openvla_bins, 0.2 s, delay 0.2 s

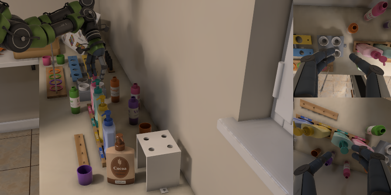R -208 -97 1466, 0 93 36, -64 -28 71, 49, tips 0 -34 142, 12 32 148, -12 32 148. L -246 -208 1671, 9 88 47, 21 45 -87, 35, tips 0 27 145, 12 -26 146, -12 -26 147. Base. Camera 812, 0 -89 -45

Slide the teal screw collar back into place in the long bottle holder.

128 131 131 125 126 127 96 128 129 129 128 128 128 128 128 128 128 128 128 128 128 128 72 128 128 128 128 128 128 128 128 128 128 128 128
